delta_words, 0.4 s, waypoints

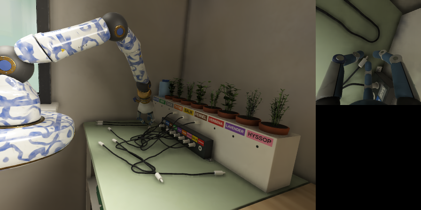R -39 278 1029, 11 87 48, 94 -25 24, 26, tips 0 -21 147, 18 11 147, -18 10 147. Base. Camera 321, 1 17 99, 100 -8 0

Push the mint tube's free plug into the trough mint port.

R left 5 up 4 near 23 tipaway 2 ccw 6 tipleft 3 close 1t500500500i500500500m500500500 B500500500
